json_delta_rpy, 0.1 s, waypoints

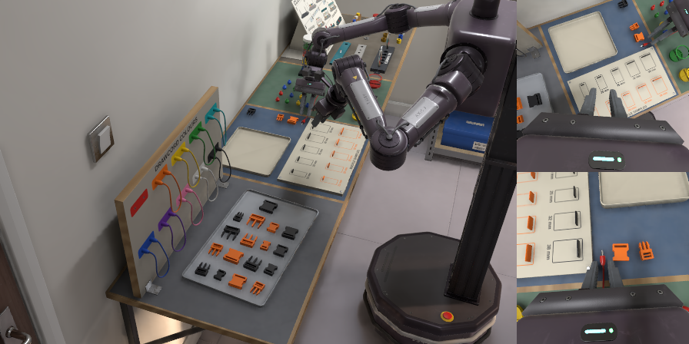R 602 -86 23, -2 56 -83, 100 3 0, 18. L 468 192 192, 43 -21 -88, -44 -90 0, 24. Base. Camera 30 1760 1276, 30 -72 -63, -92 -38 0

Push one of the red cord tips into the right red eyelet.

{"right": {"position": {"x": 0.3, "y": 4.3, "z": -14.6}, "rotation": {"roll": 0.1, "pitch": 0.0, "yaw": 0.9}}, "left": {"position": {"x": 0.2, "y": -0.4, "z": 0.0}, "rotation": {"roll": 0.0, "pitch": -0.1, "yaw": -0.2}}, "base": {"forward": 0.0, "left": -0.3, "turn_left": 0.0}}
